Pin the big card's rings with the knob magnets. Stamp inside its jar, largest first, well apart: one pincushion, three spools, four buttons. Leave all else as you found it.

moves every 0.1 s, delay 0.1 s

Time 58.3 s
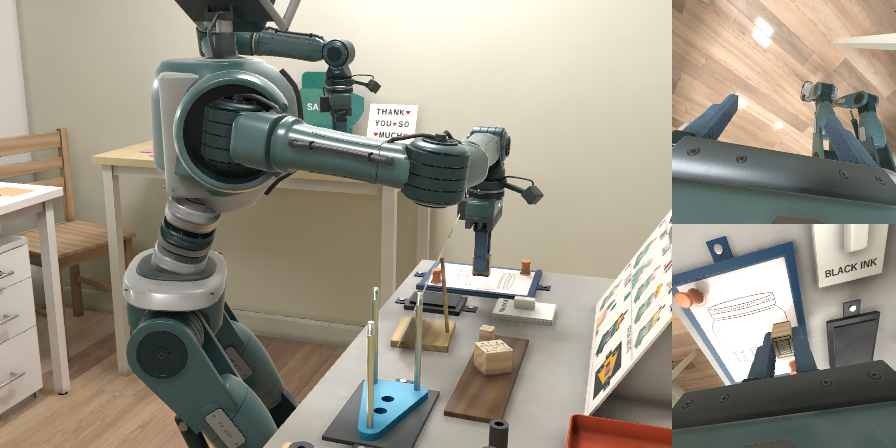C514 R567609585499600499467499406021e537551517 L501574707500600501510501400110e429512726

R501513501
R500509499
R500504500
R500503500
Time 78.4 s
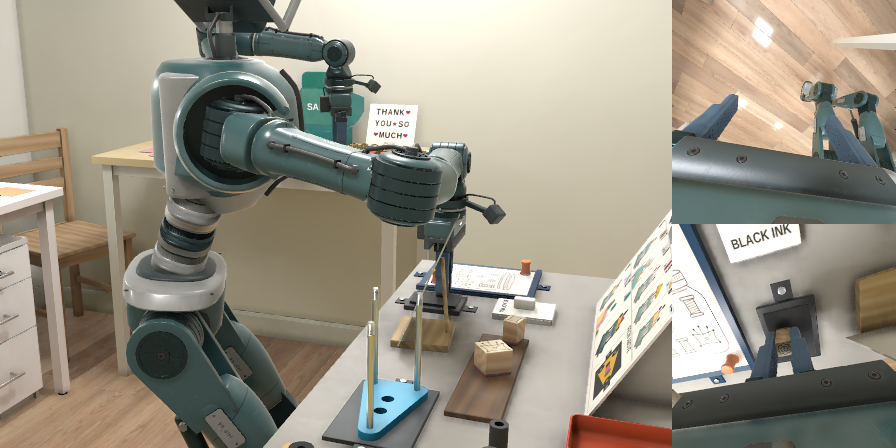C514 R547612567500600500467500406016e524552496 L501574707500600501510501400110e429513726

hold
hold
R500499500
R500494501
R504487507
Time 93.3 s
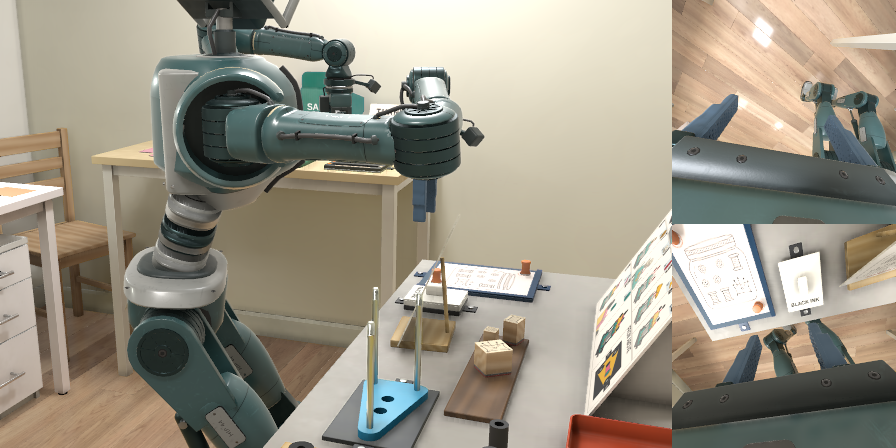C514 R539582579500600500467500406060e532539505 L501574707500600501510501400110e429512726

done
